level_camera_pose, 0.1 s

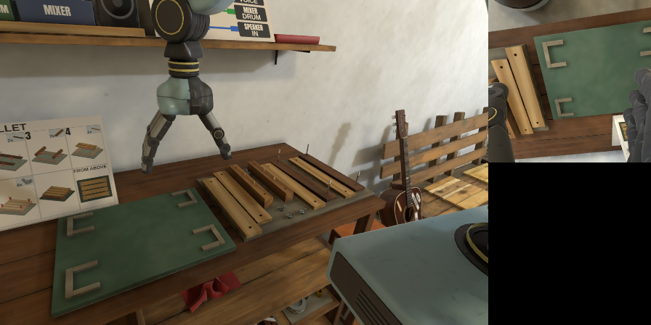R -115 264 551, 0 100 0, -95 0 -33, 152, tips 0 -92 176, 30 90 178, 0 90 178, -30 90 178. Base. Camera 546, 3 45 89, 100 -6 0
R471566388500600500405500467152t500500500i500500500m500500500r500500500 B500500500

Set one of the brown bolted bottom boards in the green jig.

R471572388
